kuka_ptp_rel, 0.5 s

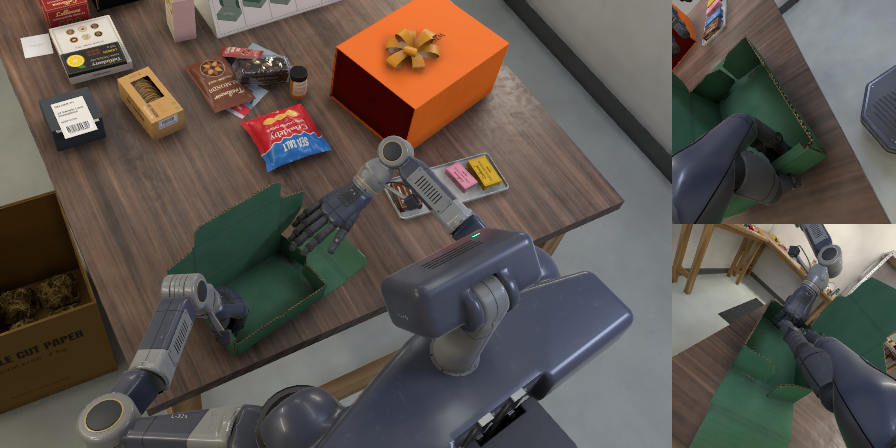R joints 48 49 -57 72 91 -93 -79, 485 -182 98, -1 24 -97, -1 97 24, 29, tips 60 102 75, 26 140 101, 4 152 103, -17 140 103, -39 117 91. L joints 40 69 -102 83 90 -58 -50, 459 105 20, 0 18 -98, -2 98 18, 3, tips 17 -30 125, 24 -48 123, 6 -48 125, -10 -44 56, -22 -42 51. Torso joints 690. Base. Camera -179 476 1496, 41 -41 -82, -60 -80 10

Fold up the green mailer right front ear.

R: PTP_REL {A1 4.21, A2 -14.70, A3 1.14, A4 -5.86, A5 1.38, A6 9.50, A7 -22.88}
R: GRIP(29.8)
R: SET_thumb({thumb_x 1.4, thumb_y 0.5, thumb_z -1.3})
R: SET_index({index_x 1.2, index_y 3.7, index_z -3.4})
R: SET_ring({ring_x -0.9, ring_y 2.9, ring_z -3.2})
R: SET_little({little_x -0.3, little_y 5.4, little_z -5.3})
L: PTP_REL {A1 -0.01, A2 0.11, A3 0.09, A4 0.04, A5 0.09, A6 -0.11, A7 0.04}
L: GRIP(0.0)
L: SET_thumb({thumb_x 1.2, thumb_y 0.0, thumb_z -1.0})
L: SET_middle({middle_x 0.1, middle_y 0.9, middle_z -1.2})
SET_torso({t1 -1.1})
